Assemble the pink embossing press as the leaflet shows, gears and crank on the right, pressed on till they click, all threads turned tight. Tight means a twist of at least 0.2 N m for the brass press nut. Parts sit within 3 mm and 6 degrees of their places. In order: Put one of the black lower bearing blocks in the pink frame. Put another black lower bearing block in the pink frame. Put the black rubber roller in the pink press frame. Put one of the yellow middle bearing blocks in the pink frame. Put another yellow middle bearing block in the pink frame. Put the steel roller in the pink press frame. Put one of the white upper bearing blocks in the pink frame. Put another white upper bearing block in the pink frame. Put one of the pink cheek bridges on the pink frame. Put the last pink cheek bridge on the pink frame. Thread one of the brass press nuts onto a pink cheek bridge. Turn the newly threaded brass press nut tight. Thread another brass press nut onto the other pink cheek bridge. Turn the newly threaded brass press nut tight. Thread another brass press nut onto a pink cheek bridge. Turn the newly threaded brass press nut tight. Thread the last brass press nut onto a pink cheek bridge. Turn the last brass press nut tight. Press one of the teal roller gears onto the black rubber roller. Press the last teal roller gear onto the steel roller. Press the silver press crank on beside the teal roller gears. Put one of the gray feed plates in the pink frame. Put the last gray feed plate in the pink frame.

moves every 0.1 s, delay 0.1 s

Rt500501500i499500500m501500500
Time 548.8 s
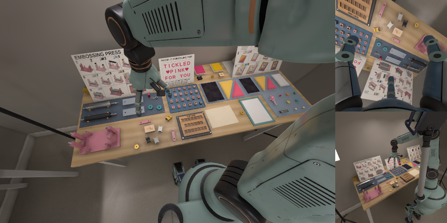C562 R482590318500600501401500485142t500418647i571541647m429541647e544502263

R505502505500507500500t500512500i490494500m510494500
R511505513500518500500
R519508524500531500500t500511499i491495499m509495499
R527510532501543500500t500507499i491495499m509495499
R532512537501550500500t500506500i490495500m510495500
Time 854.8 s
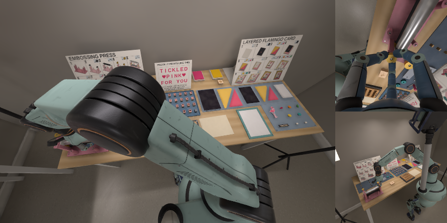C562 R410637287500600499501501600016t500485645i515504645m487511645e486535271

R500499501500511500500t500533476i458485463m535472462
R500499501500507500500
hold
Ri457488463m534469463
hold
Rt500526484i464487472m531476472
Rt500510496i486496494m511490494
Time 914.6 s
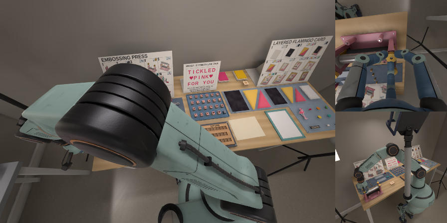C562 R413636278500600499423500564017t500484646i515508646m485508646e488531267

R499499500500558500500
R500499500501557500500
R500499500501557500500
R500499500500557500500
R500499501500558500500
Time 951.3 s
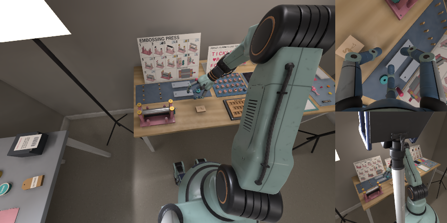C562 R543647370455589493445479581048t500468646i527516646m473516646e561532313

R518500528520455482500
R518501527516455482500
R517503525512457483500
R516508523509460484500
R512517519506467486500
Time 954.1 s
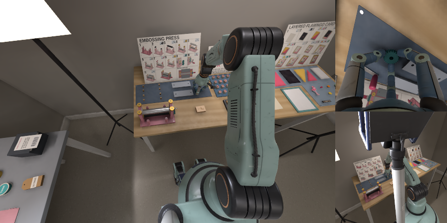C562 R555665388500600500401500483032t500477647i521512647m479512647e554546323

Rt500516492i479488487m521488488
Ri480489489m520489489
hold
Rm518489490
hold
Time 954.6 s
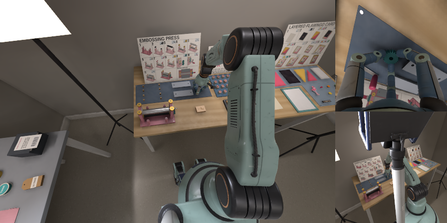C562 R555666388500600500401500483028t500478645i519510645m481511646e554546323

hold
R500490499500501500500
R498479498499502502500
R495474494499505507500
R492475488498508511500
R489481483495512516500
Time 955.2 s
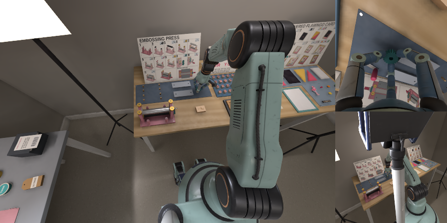C562 R553656385491600499401491490028t500478645i519510645m481511646e555539319

R486488479493514520500
R484494477492516523500
R482497475490516524500
R482499474488516524500
R482500475487516524500
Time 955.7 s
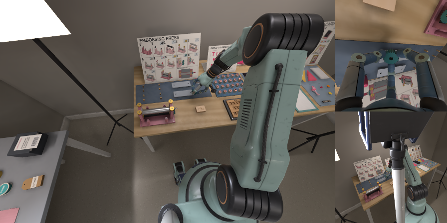C562 R543652372452587491414454522028t500478645i519510645m481511646e562537317

R482500475485515524500
R482500475484513524500
R481501474483512524500
R481501473482511524500
R481500474481510524500
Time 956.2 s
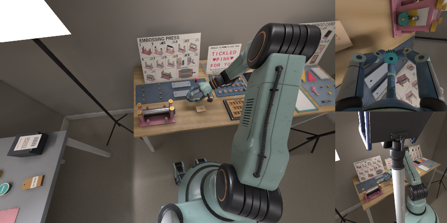C562 R532651358418555486447437557028t500478645i519510645m481511646e570544321

R481500474480508523500
R481501474479506523500
R481501475480505522500
R483501478482504519500i481491490m518488490
R487501483486502515500
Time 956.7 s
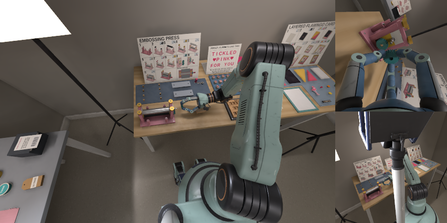C562 R522650344402513483479449583028t500478645i519511645m481511646e573560328

R492501489491500510500
R495500493495500506500
R497500497498500503500
hold
R500500500
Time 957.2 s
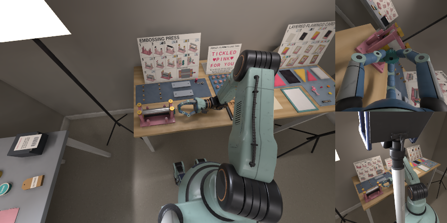C562 R520649341401501483484455588028t500478645i519511645m480511646e572566330

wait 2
R499500499501501500500
R498500498502501500500
R497500499
hold
R498500500
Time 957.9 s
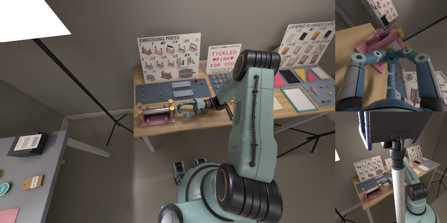C562 R519649341401501484485453587028t500478645i519511645m480511646e572565330

R497500499
R496500499
R495500499
R495500499
R495500499
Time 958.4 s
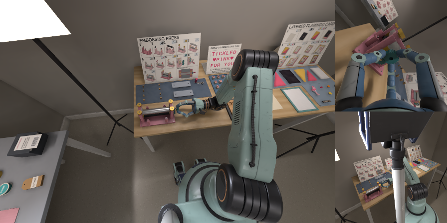C562 R516649340401501484485453587028t500478645i519511645m480511646e570565330

R496500500
R496500500
R496500499i482490491
R495500499
R494500499
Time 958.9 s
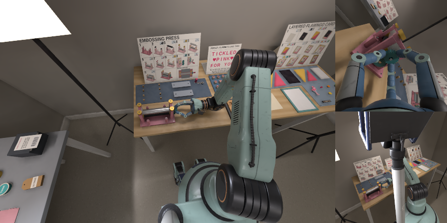C562 R514649340401501484485453587028t500478645i519511645m481511646e569565330

R493500499
R494500499
R495500499
R495500499
R495500499
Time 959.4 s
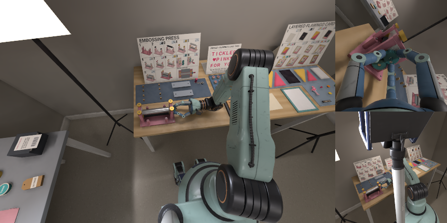C562 R512649339401501484485453587028t500478645i519511645m481511645e567564331

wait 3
R499500500
R502500500
R504500500
R505500501
R505500501
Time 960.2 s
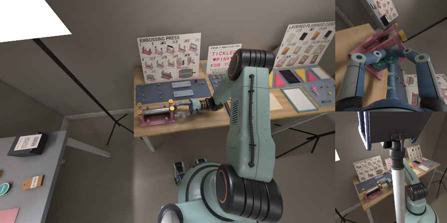C562 R513649339401501484485453587028t500478645i519511646m481511645e568565330

hold
R503500500
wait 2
R500500500i482489490m519489489
R497500500
hold
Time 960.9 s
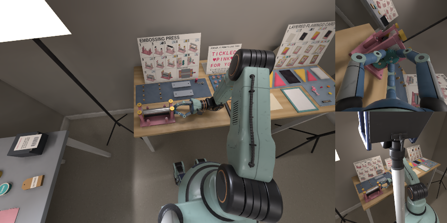C562 R513649340401501484485453587028t500478645i519511646m481511645e568565331

R498500500
hold
hold
Rt500511495i485493493m514491493
Rt500504498i495497498m505497498
Rt500499500i501500500m499500500
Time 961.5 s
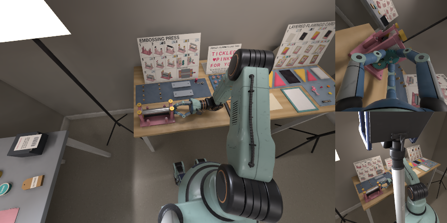C562 R512649340401501484485453587029t500478646i520510646m481512645e568565331

Rt500497500i503501500m497502500
Rt500497500i503502500m497502500
hold
hold
Rt500498500i502502500m499500500
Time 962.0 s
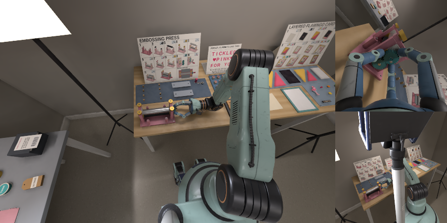C562 R512649340401501484485453587037t500474646i524512646m477514646e567565331

Ri501501500
Rt500498501i501501501m498500501
Ri501501501m498501501
hold
Rt500499500
R502500500t500501500i499500500m501500500
R510500501t500505499i494497498m506497498
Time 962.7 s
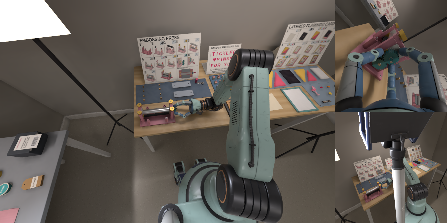C562 R512649340401501484485453587041t500472646i525514647m476514646e568565331

R519500504t500501500i499500500m501500500
R526500510503500496500t500506498i492495497m507495497
R528500517507500491500t500498501i502501501m498501501
R527499526511499485500i502501501
R526499533514498479500t500497501
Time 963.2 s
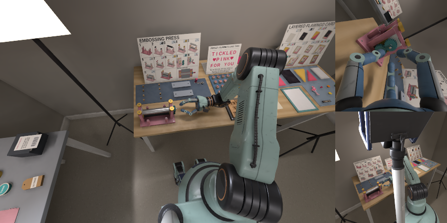C562 R525650347402515484478447582035t500474646i522512646m478513646e574560328

R524499535515496477500
R524499536515495477500
R524499536514495477500
R523499536514494477500
R523499536514493477500
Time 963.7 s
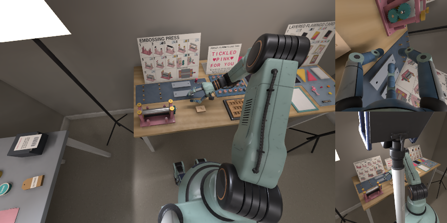C562 R539650367420558486448442563038t500473646i523513647m477514646e572548323

R523500536513492477500
R523500535512491476500
R523500536511491476500
R522500536510490476500
R522501535509489476500
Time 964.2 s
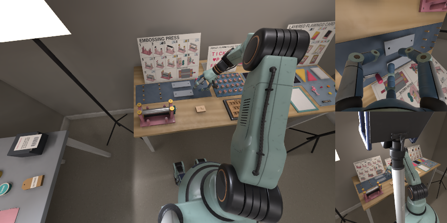C562 R552651387453588492418460540038t500473646i523513647m477514646e567546322

R522502535508489476500
R522503535507489476500
R521506532506489477500
R518510528505490479500
R511516518503493486500
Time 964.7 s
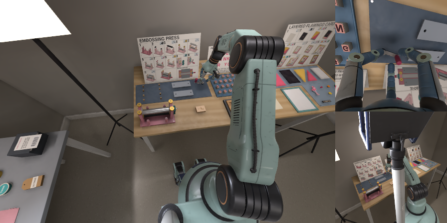C562 R565653405494600499402494518038t500473646i523513647m477514646e561555327

R504518508501497493500
R502513502
hold
hold
hold
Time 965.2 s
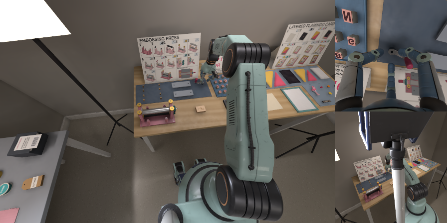C562 R566658407500600500401500515038t500473646i523513647m477514646e560559329

R499507499500499500500
R498513499
R499515499
R500512500
R500508500
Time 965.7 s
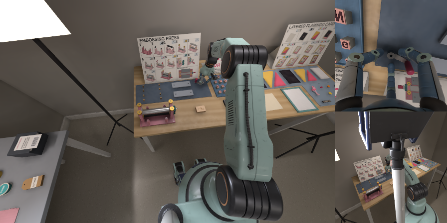C562 R566663407500600500401500514038t500473646i523513647m477514646e560562330

R499505500
hold
R500501500
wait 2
Rt500506500i494497500m505497500
Rt500512500i489494500m510494500
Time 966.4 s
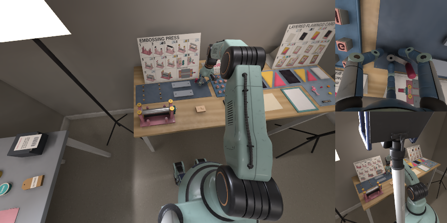C562 R566665407500600500401500514036t500474647i523513647m477513647e560562331

Rt500512500i489494500m510494500
Rt500506500i495497499m505497500
Rt500505498i492495496m507496497
Rt500510494i486492491m514492491
Rt500516491i480488487m521488486
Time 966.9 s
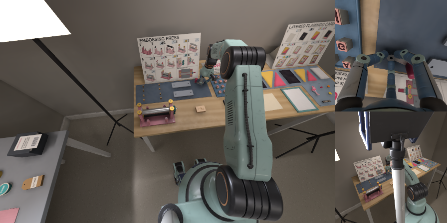C562 R566665407500600500401500514015t500485646i513507646m486508646e560562331

Ri481489488
Rt500512494i484492491m516490490
Rt500510495i485494492m515490491
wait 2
R499491498500502501500
R497483495499506503500
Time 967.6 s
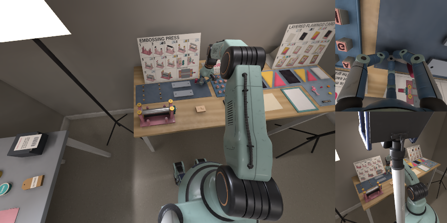C562 R566665407500600500401500515013t500486645i513506645m487509646e560561330

R492481486497518509500i484495492m514489491
R487484477495531515500
R484488471491539519500t500512494i483494491m516488490
R481491467487543521500t500513493i481492489m519488488
R480493465483543522500t500515492i480491487m521487486
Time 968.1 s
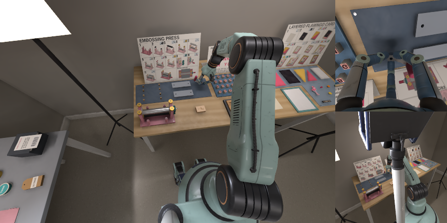C562 R559657396475597496422483561013t500486645i512507645m486508646e564550325

R479493466479542522500t500516491i479490486m522486484
R479494466475540521500m522486485
R480494466472538521500i479491487
R480494466469535520500
R480494466466533520500
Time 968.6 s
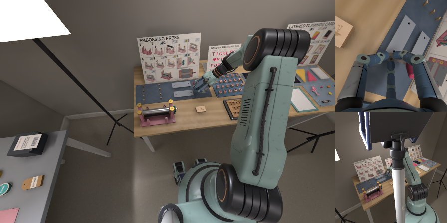C562 R547653377436577491491504600013t500486645i511507645m486508646e570546321

R479495465462530520500
R479495465460527520500
R478495465458524519500
R479495466457520519500i480490487m523487484
R478495465454516519500
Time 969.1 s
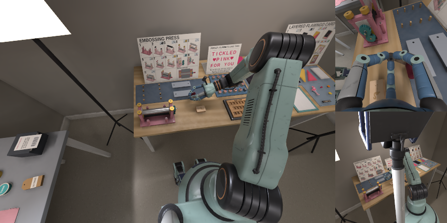C562 R535649358410541487524572565013t500486645i511507645m486507646e575551323

R479495467455512518500
R478498470460508516500
R478502474467504514500
R482506483479501509500
R487508492490500504500
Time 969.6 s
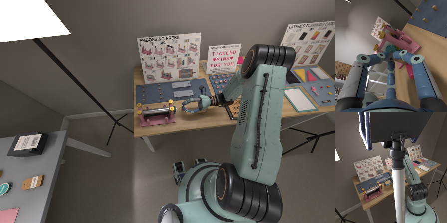C562 R523647342401504486505600495013t500486645i511506645m486508646e575562328

R491507497
R495504499
R498502499500500500500i480492488m523486484
hold
Rt499513493i482493490m520488486
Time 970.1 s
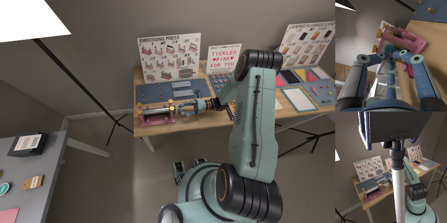C562 R520649340401502486503599490013t500486645i511506645m486508646e573565330

Rt499510495i486496493m517490489
hold
R499500501502498500500m517489490
R498500502503497500500i486495493
R498500502503497500500
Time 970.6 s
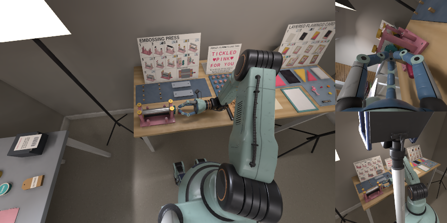C562 R519649341401502485503600492013t500486645i512507645m486508646e572565330

R499499501503498500500
hold
R500500500
hold
hold
R500500500501500499500
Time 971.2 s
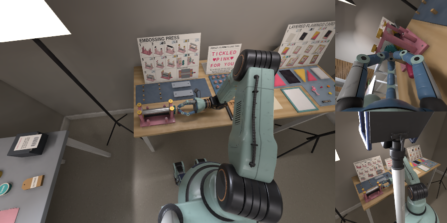C562 R519649341402503482503600495013t500486645i512507646m486508646e572565330

R500499500502501499500
R499499500
R498500500
R497500500
R497500499t499509496m518489489
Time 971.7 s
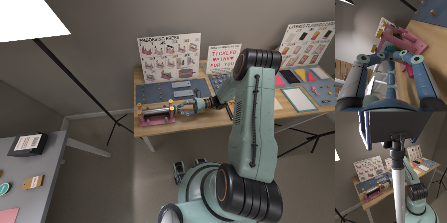C562 R518649341401504483504600497013t500486645i512507646m486508646e571564330

R497500499
R496500499
R494500499
R492500499
R493500499t499510495m518490489
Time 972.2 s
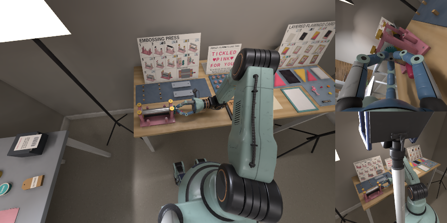C562 R516649340401504483504600497014t500486645i512507646m486508646e570564330

R494500499t499511494i485494492m519489488
R494500499t499513493i483493490m521488486
R494500499t499514492i481492488m523487484
Rt499515492i480491488m524486483
Rt499515492m524487484
Rt499515493
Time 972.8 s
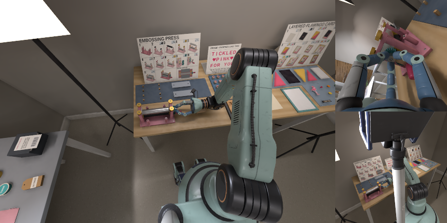C562 R514649340401504483504600497013t500487645i511507645m486508645e569564330

Rt499514493
Rt499514493i481491489
Rt499515492
R495500499t499515492
R498500500t499515492
R502500500t499514492
R504500500t499515492
R504500500t499512494i483493491m522488486
R504500501t499510495i486495493m519488487
R503500501t499512494i483494491m521487486
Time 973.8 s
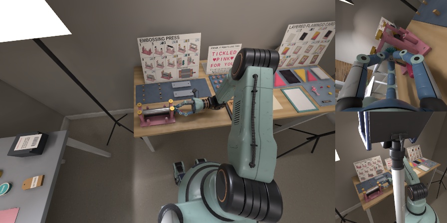C562 R516649341401504483504600497013t500486645i512507646m486508645e570564330

Rt499511495i485495492m520488487
Rt499512494i483494491m521487486
Rt499514493i481493489m523486484
Rt499515492i480492488m524485483
Rt499515491
R500500500t499515492
R497500500t499515492m525485482
R497500500t499512494i483494491m522487485
Rt499510495i486496493m519489488
